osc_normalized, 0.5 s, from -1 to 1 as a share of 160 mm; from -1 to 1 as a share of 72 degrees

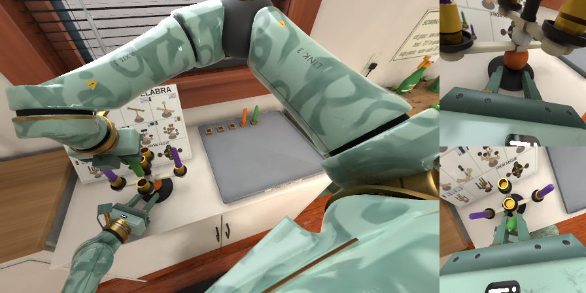R 484 -17 231, 33 -17 -93, -48 -87 -1, 17. L 499 0 27, 57 -76 -30, -80 -60 0, 41. Base. Head -37 48. Camera 153 -47 551, 54 -40 -74, -60 -80 0

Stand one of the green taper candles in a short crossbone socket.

[-0.049, 0.022, -0.027, 0.026, 0.045, 0.000, 0.78, 0.000, 0.000, 0.000, 0.000, 0.000, 0.000, 0.27, 0.000, 0.000, 0.000, 0.000, 0.000]
